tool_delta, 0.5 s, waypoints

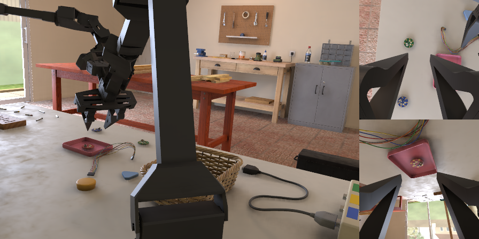R -205 227 823, -39 79 47, -79 -1 -62, 48. L -175 139 962, 44 86 -25, -51 1 -86, 30. Camera 317, 1 23 97, 100 -6 0

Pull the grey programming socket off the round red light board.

R501500499500500500499 L500500500500500500499
